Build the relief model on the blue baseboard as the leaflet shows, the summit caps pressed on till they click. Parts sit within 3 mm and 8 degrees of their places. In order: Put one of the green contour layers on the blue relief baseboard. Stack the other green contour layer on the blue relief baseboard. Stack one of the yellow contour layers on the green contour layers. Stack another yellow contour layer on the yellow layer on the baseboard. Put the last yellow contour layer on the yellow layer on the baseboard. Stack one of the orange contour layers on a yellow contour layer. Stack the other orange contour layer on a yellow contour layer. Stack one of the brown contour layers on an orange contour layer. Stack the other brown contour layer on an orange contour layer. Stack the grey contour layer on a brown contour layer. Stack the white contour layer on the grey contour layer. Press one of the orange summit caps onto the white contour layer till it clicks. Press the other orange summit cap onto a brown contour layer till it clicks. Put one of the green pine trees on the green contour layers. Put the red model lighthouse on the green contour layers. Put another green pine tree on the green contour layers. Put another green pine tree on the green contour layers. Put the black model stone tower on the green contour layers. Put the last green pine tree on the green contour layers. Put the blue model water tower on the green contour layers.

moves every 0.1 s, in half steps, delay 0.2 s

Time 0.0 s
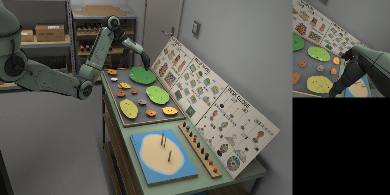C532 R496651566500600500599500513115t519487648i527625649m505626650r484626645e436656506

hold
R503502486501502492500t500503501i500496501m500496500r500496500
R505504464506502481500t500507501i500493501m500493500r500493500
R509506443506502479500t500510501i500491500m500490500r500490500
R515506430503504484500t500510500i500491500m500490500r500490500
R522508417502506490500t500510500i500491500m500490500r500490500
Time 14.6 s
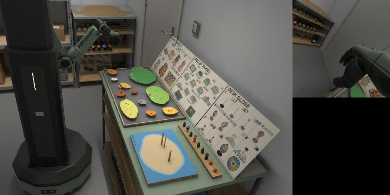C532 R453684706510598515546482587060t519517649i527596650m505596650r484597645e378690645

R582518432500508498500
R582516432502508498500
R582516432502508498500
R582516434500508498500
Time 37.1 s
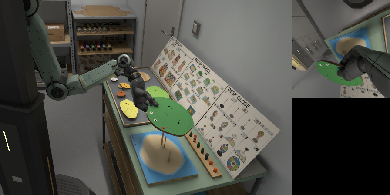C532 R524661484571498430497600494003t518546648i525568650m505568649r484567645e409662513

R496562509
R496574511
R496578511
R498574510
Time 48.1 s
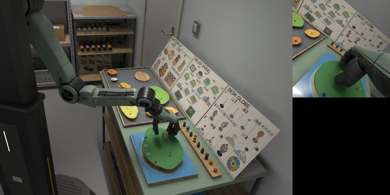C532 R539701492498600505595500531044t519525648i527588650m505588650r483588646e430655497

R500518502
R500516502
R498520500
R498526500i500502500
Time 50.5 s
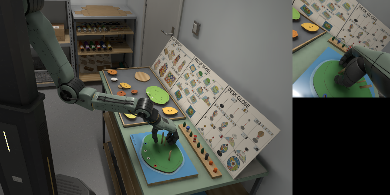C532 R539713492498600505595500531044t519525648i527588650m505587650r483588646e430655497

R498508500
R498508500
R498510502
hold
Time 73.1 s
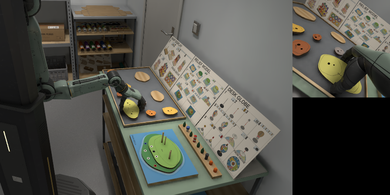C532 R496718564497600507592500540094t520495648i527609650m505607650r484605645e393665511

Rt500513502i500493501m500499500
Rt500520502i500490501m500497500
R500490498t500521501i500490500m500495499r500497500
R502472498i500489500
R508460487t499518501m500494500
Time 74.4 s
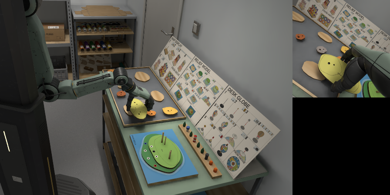C532 R510702540497600507592500540090t520498649i527607650m505607650r484603645e403663510

R548466409498502502500
R548468409
R550474410
R552480408
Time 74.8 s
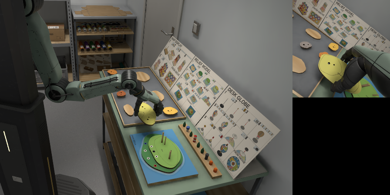C532 R521694520497600507592500540090t520498649i527607650m505607650r484603645e416661506

R552490406
R550496406
R548498409500502498500
R544498417
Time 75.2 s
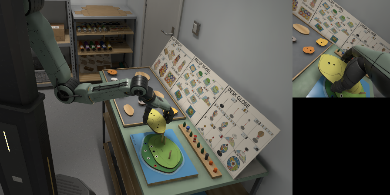C532 R532691499496600507592501540090t520498649i527607650m505607650r484603645e430655497

R540502428
R530510447498502500500
R516522466
R507522483
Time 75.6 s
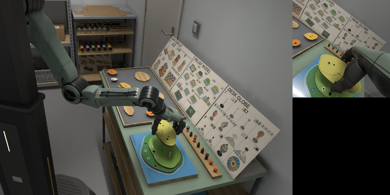C532 R542692481497600508592500539090t520498649i527607650m505607650r484603645e439649489

hold
R500500500
hold
hold
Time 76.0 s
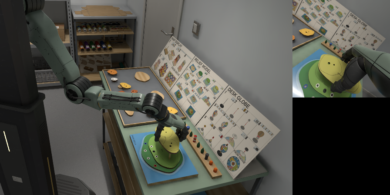C532 R544695478497600507592500539090t520498649i527607650m505607650r484603645e440648488

hold
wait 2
R502500502500498498500
R506500503501496496500
R506500503502496498500
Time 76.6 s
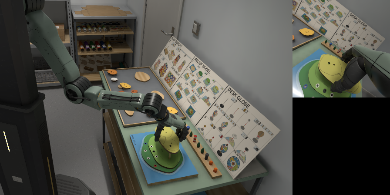C532 R544695478497600507592500539090t520498649i527607650m505607650r484603645e440648489

hold
R500506500t498518501r501496500
R500510500
R500514500
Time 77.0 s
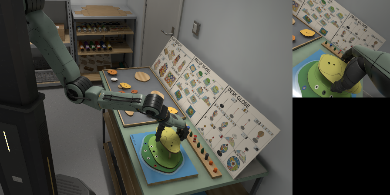C532 R545696479498600508591499541090t520498649i527607650m505607650r484603645e440648488

R500516500
R500518500
R500518500
R500522500
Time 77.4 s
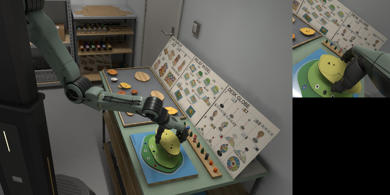C532 R545700479498600508591499541090t519498649i527607650m505607650r484603645e440648488

R498524500
R498522500
R500522500
R500520500
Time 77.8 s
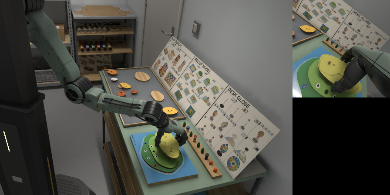C532 R545705479498600508591499541090t519498649i527607650m505607650r484603645e440648488

R500518500
R500516500
R500514500
R500510500
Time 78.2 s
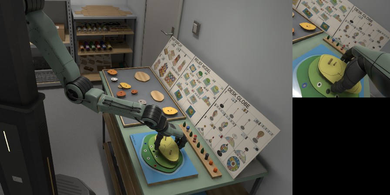C532 R545709479498600508591499541090t519498649i527607650m505607650r484603645e440648488

R500508502
R500506502500498498500t500518501i499490500
R500502500
R498498500500500500500
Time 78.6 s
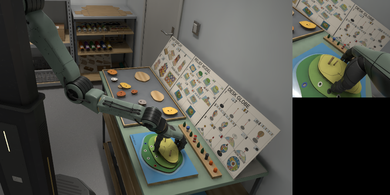C532 R545711479498600508591498541090t519498649i527606650m505607650r484603645e440648488

R500498500
R500500500
Rt500514501i500492500m501496499r500497500
Rt500505501i500497500m500499500r500499500
Rt500499500i500501500m500501500r500501500
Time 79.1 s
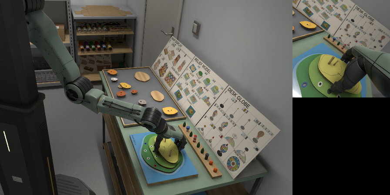C532 R545711479498600508591498541090t520497649i527606650m505606650r484602645e440648488

hold
Ri500501500m500501500r500501500
Rt500499500i500501500m500501500r500502500
Rt500497500i500503500m500503500r500503500
Ri500504500m500504500r500504500
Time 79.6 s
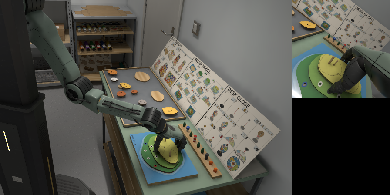C532 R545711479498600508591498541094t520495648i527608650m505608650r484604645e440648488

Rt500500501i500506500m500506500r500506500
Rt500502500m500505500r500509500
Rt500503500
Rt500503500
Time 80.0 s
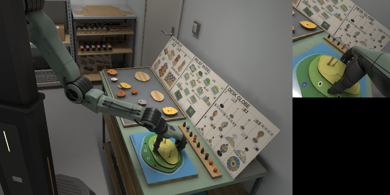C532 R545711479498600508591498541101t520494649i527615650m505614650r484612645e440648488

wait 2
R500496500
R501480506
R501464516500498500500
R502456533498492500500
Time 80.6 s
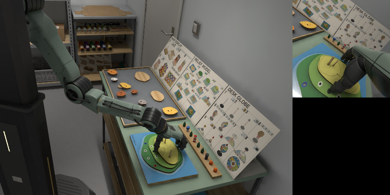C532 R545710479498600508591498541100t520497649i527615650m505615650r484615645e440648488

R505454552498488500500
R507452569498486500500
R510454579498484500500
R510472587498484500500
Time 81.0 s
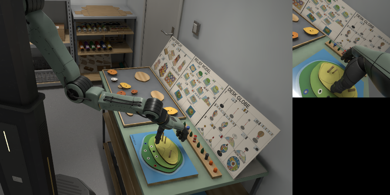C532 R546700488499600507588498547099t520497649i527615650m505615650r484615645e440649493

R511490596500484500500
R512504598500484500500
R512512598498484500500
R510516600498482498500
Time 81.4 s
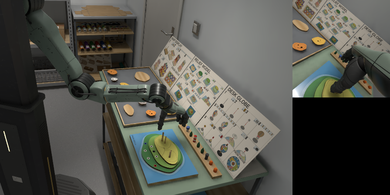C532 R548695508498600505582499558099t520497649i527615650m505615650r484615645e443648500

R510514600498482498500
R510514598498484498500
R510516598498484498500
R510514598500484498500
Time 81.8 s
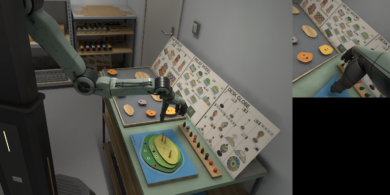C532 R550699530498600502573500568099t520497649i527615650m505615650r484615645e447646508

R511514594500484498500
R511512583498486498500
R507510572498488498500
R505506558500492498500
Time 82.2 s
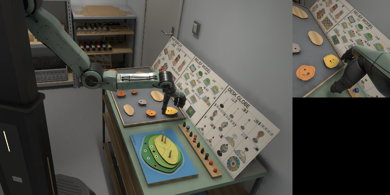C532 R552702551499600501564500577099t520497649i527615650m505615650r484615645e453641516

R504504543500494498500
R501504525
hold
hold
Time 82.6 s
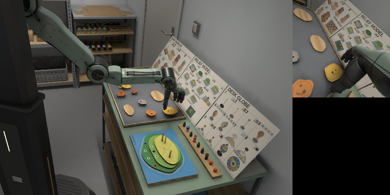C532 R554704563500600499559501581099t520497649i527615650m505615650r484615645e456638521

hold
hold
Rt500499500i501502500m500501500r500499500
Rt500496500i502505500m501503500r500480498
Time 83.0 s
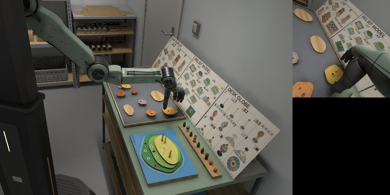C532 R554704563500600500559500580100t520497649i527615650m505615650r484615645e456638521

Rt500493499i503507500m502507500r501446478
Rt500492499i503507500m503509500r502438449
Ri502504499r503462442
Rr502488465
hold
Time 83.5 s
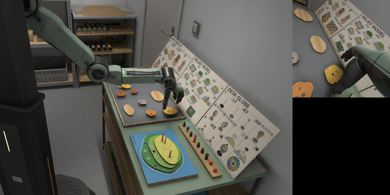C532 R554704563500600500559500580115t520489648i531625649m508624650r485552606e456638521

Rr500500494
hold
hold
hold
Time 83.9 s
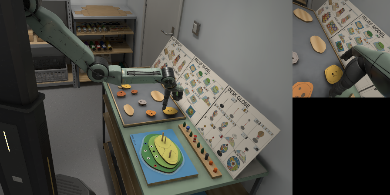C532 R554704563500600500559500580115t520487647i531620651m508625650r487548581e456638521

hold
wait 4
R500506500t500507501i500502499m500498500
R500514500t500510501i500498499m500495500
R500516500i500496499m500491500
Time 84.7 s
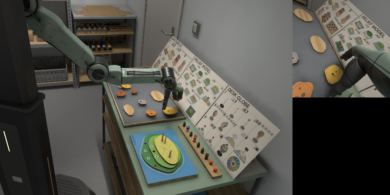C532 R554705563500600500559500580114t520489648i530619651m508625650r487548580e456638521

R500516500t500506500i500494499m500490500
R500526500t500506501i500502500m500498500
R500534500t500517501i500496501m500494500r500501497
R500534500t499500500i500497499m500497500r500500501
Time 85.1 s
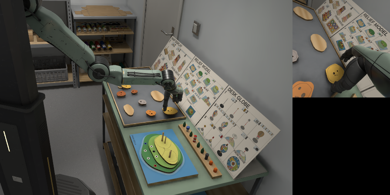C532 R554709563500600500559500580096t520500649i530615650m508615650r487548580e457637521

R500532500t500504500i500498500m500496500r500500499
R500526500t500492499i500501499m500501500r500500502
R498518500m500501500
R498510500r500500501
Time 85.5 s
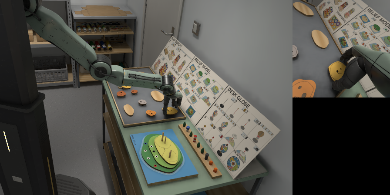C532 R554716563500600500559500580088t519505649i530613650m508612650r487549579e459635521

hold
R500500500
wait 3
Rt500504500i500496500m500497500
Rt500506500i500495500m500495500
Rt500506500i500495500m500495500
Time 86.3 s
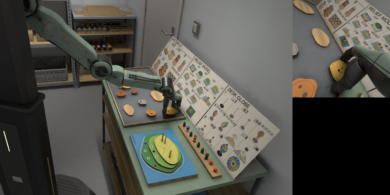C532 R554718563500600500559500580092t519501649i530611650m508612650r487549580e459635521

Rt500506500i500495500m500495500
Rt500505500i500495500m500495500
Rt500505500i500495500m500495500
Rt500501500i500499500m500499500
Rt500508500i500497500m500497499r500500499
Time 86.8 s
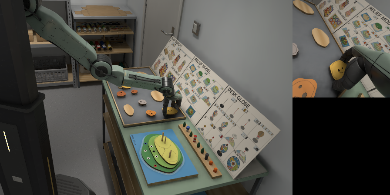C532 R554718563500600500559500580078t520508648i530604650m508605650r487549580e459635521

Rt500515500i500494500m500494499r500500496
Rt501520499i500491500m500491499
R500490498r500500496
R499472496t501519499i499490500m500490499r500500497
R497462485500504500500r500500497
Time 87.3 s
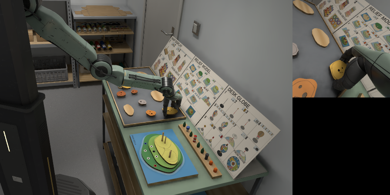C532 R554718563500600500559500580075t520510649i531604650m508605650r487549576e459635521

R494462468500516500500r500501497
R489466451500526502500
R487472437500532502500r500501497
R487476426500536500500
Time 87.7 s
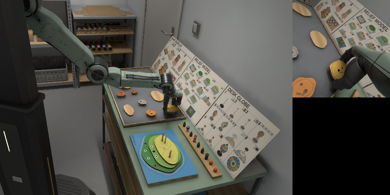C532 R553710558500600500566500575075t520510649i530603650m508605650r487549572e451642518

R488478424500536500500r500501497
R486478424500536502500
R487478426500536502500
R487480426500536500500r500501499
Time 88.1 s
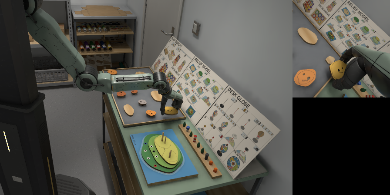C532 R550704542500600501584500555075t520510649i530603650m508605650r487551569e441650513

R487478426498536500500
R485478426498536502500
R486478424500536502500
R488478424500536502500
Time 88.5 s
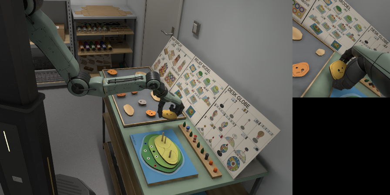C532 R547699526500600501595500530075t520510649i530603650m508605650r487552568e434654509

R488478424498538502500
R487480426498538500500
R487480426498536500500
R487482426498534502500
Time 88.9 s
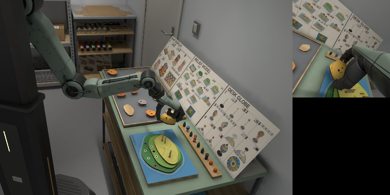C532 R544694509500600501600500501075t520510649i530603650m508605650r487552568e429656507

R487492426498534502500
R489504437500528500500
R492518458500516500500
R496524477498506502500
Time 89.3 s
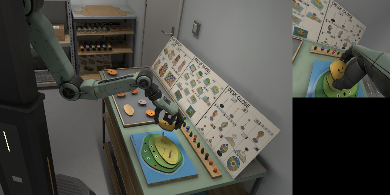C532 R541691493500600501597500475075t520510649i530603650m508605650r487552568e428656504

hold
R500502498
hold
hold
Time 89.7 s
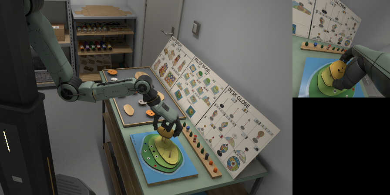C532 R541695488500600500596500470075t520510649i530603650m508605650r487552568e427657503

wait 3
R496502501
R494504501
R496508501
R498510500
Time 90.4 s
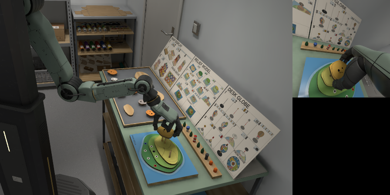C532 R540695488500600500596500471075t520510649i530603650m508605650r487552568e427657504

R500514500
R500518500502500500500
R500520500
R500522500
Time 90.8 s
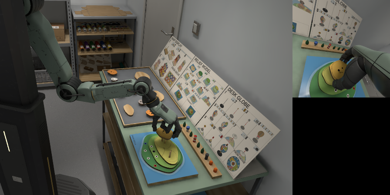C532 R540698488500600500596500471075t520510649i530603650m508605650r487552568e426657504

R500522502
R498524502
R498522500
R500520500
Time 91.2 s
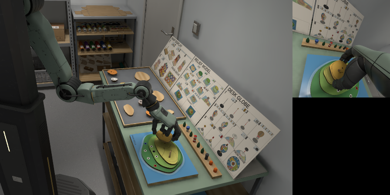C532 R540703489499600501596501471075t520510649i530603650m508605650r487552568e425657504

R500518500
R500514500
R498514500
R500510500
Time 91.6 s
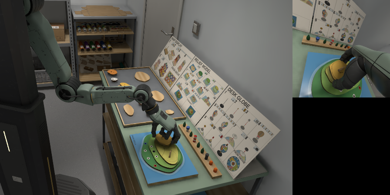C532 R540707489499600501596501471075t520510649i530603650m508605650r487552568e425658504

R500504500
hold
hold
R500500500t500510500i500495500m500495500
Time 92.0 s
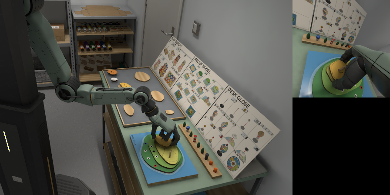C532 R540709488499600501596501471075t520510649i530603650m508605650r487552568e425658504

Rt500501500i500499500m500499500
Rt500499500i500501500m500501500
hold
Rt501500500i500501500m500501500
Rt500499500i500501500m500501500
Rt500497500i500504500m500504500
